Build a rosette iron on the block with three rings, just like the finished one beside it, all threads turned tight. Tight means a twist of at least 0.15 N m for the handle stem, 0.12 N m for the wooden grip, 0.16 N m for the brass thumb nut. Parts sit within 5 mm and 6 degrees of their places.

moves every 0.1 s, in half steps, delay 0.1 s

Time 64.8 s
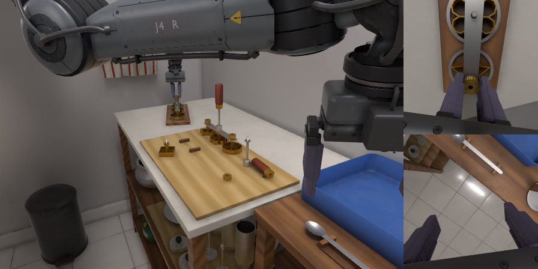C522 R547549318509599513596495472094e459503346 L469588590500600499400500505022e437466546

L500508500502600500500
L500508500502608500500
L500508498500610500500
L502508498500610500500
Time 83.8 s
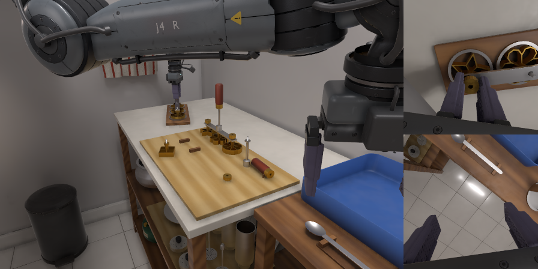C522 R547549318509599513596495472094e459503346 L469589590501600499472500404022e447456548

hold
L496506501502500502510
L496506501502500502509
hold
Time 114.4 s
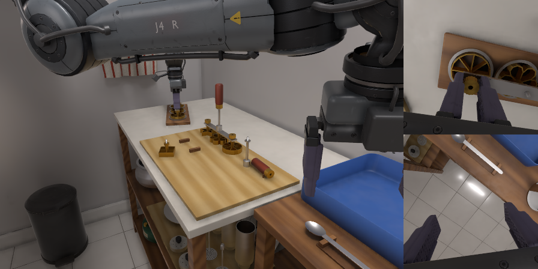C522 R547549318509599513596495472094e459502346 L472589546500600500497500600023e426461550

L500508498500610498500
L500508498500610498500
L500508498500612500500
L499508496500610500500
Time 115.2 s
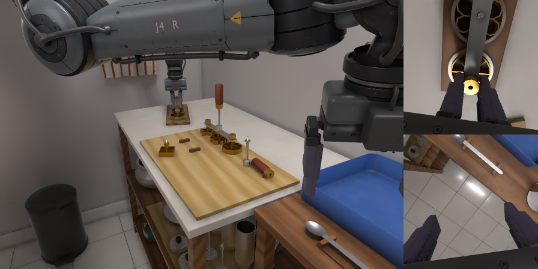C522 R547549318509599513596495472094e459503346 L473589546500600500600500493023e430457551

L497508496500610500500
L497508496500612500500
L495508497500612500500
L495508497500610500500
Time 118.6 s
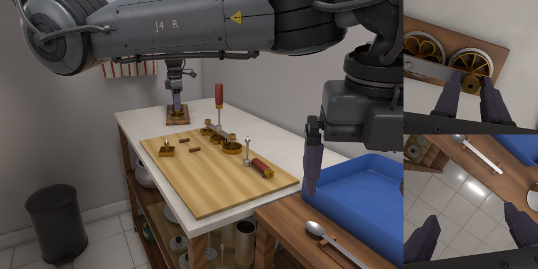C522 R547549318509599513596495472094e459502346 L472589546501600500531499405031e433455552

L500498500500390500500
L502500500500392500500
L500500500500392500500
L500500500500390500500
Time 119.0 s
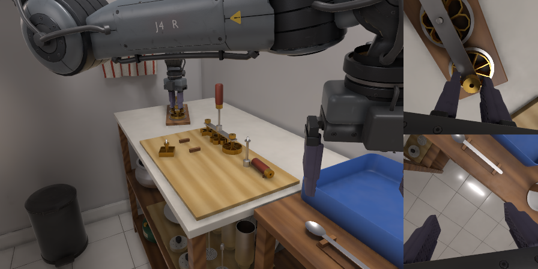C522 R547549318509599513596495472094e459502346 L472589546500600500591500459031e431456552

L500500500500392500500
L500500500500392500500
L500500500500390500500
L500500500500392500500
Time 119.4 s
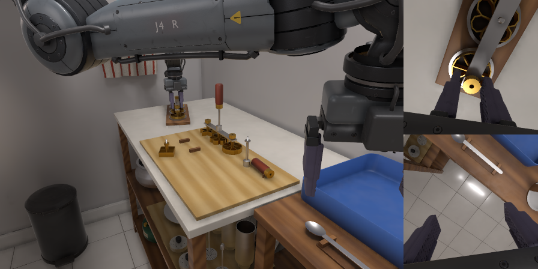C522 R547549318509599513596495472094e459502346 L472589546500600500592500540031e429457551

L500500500498392500500e494506499
L500500500498390500500
L502500500500392500500
L500502498500392502500
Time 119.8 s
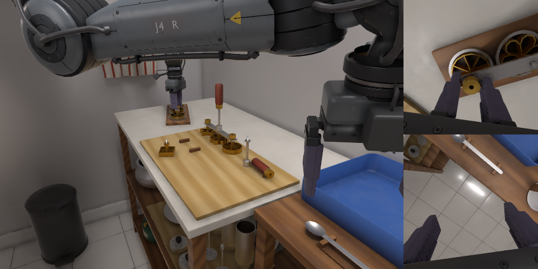C522 R547549318509599513596495472094e459503346 L472589546501600500522500598031e426459551

L500502500500392502500
L500500500500400500469
L498500500500438500500
L500500500500478500500
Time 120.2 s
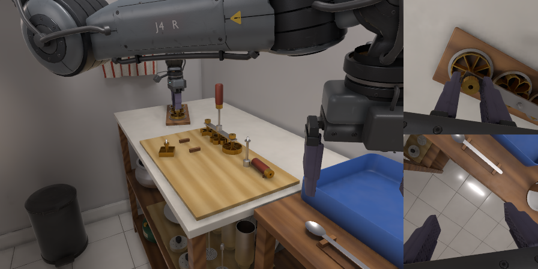C522 R547549318509599513596495472094e459503346 L472589546500600500453500589031e424462550

hold
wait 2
L500500500
L500502500
L500506500500508500500
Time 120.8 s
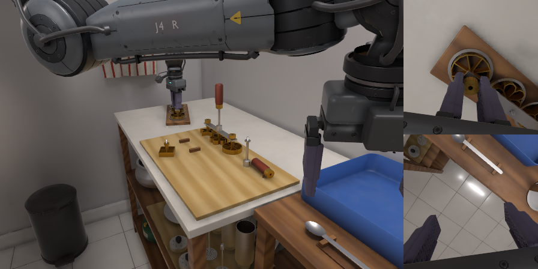C522 R547549318509599513596495472094e459503346 L472589546500600500445500584023e424462549

L500506500500546500500
L500508500500588498500
L500508500500606498500
L500506498500610500500
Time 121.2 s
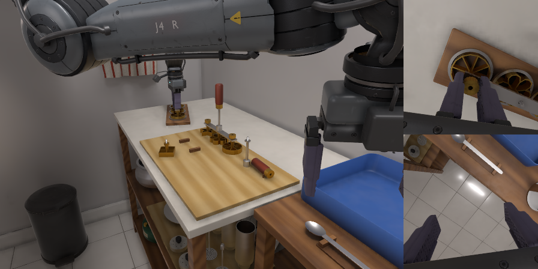C522 R547549318509599513596495472094e459503346 L472589546500600500476500597023e425461550

L500506498500610500500
L500506498500610500500
L499506496500610500500
L499506496500610500500
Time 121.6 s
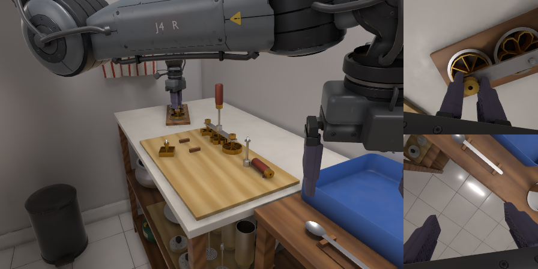C522 R547549318509599513596495472094e459503346 L472589546500600500564500577023e428459551

L499506494500612500500
L499506494500610498500
L497506494500610498500
L497506494500612500500e516492502
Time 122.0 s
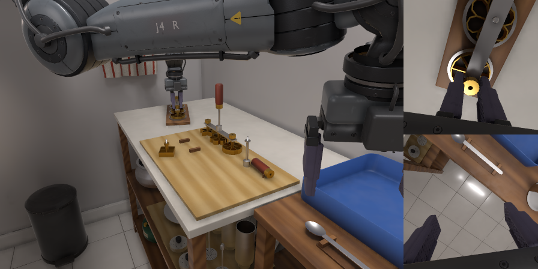C522 R547549318509599513596495472094e459503346 L473589546500600500600500504023e430457551

L497506496500612500500
L495506497500610500500
L495506497500610500500
L493506497500610500500
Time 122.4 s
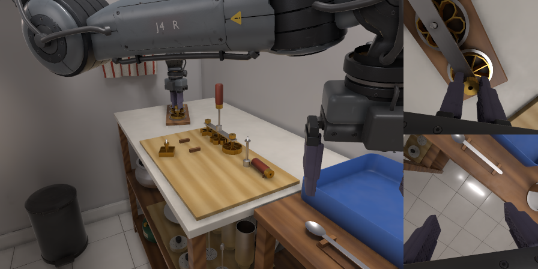C522 R547549318509599513596495472094e459503346 L473589546500600500577500436023e433456552

L493506497500610500500
L494506499500612500500
L494506499500612500500
L494506499500610500500
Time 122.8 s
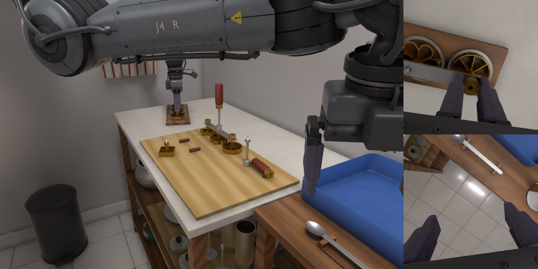C522 R547549318509599513596495472094e459503346 L473589546501600500494500400023e435455552

L494506501500610500500
L494506501500610500500
L494506503502610500500
L494506503502604500500
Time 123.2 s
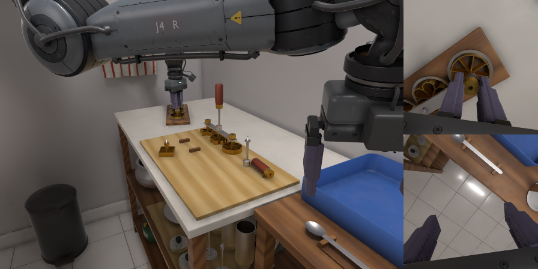C522 R547549318509599513596495472094e459503346 L473589545501600499429500430023e436454552

L494506503500564500500
L496506501500522500500
hold
hold
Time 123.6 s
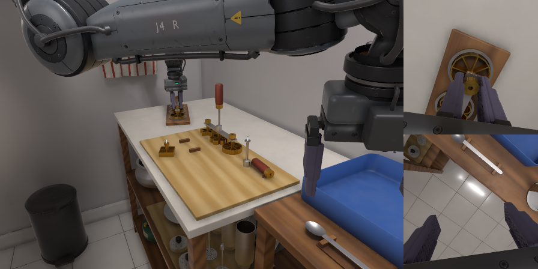C522 R547549318509599513596495472094e459503346 L473589546500600499404500471023e437453552

L496506501502500500510
L496506501502500500508
hold
hold
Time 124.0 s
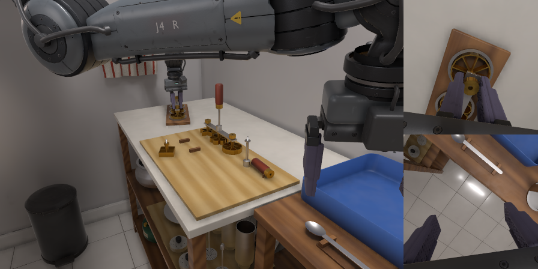C522 R547549318509599513596495472094e459503346 L473589546501600500404501472023e436453552

hold
hold
L502500502500478500500
L500498502500436500500
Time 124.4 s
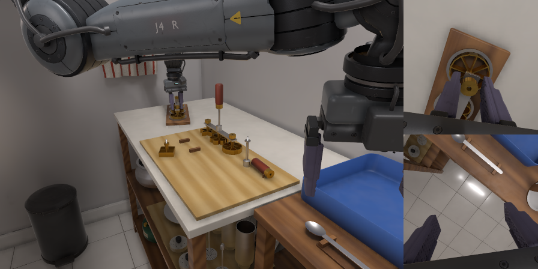C522 R547549318509599513596495472094e459503346 L472590546501600500406500465031e436454552

L500498500500406500500
L500498500498398500500
L500498500498396500500
L500498500500396502500
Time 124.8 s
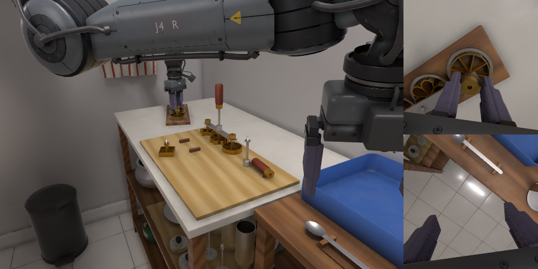C522 R547549318509599513596495472094e459503346 L472589546501600499447500415031e435454552

L500498500500396502500
L500498500500398500500
L500498500500398500500
L500498500500396500500
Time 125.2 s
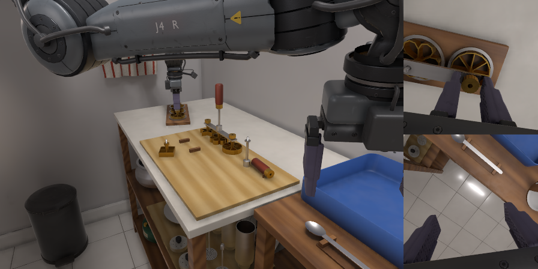C522 R547549318509599513596495472094e459503346 L472589546500600500523500403031e434455552

L500500500500396500500
L500500500500396500500
L500500500500396500500e498502500
L500500500500398500500
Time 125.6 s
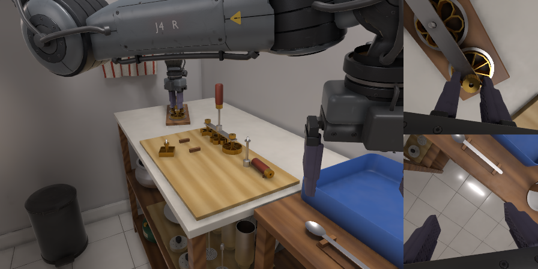C522 R547549318509599513596495472094e459503346 L472589546500600500590500457031e432456552

L502500500500398500500
L500500500500396502500
L500500500500396502500
L500500500500398500500
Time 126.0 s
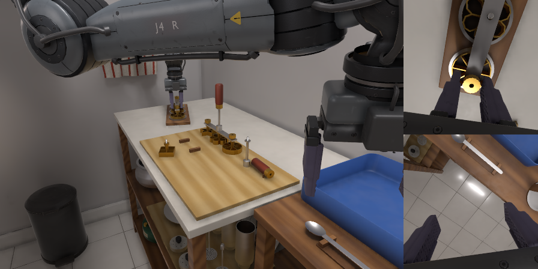C522 R547549318509599513596495472094e459503346 L472589546500600500597500525031e431457552

L500500500500398500500
L500500500500396500500
L500500500500396500500
L500500500500396500500
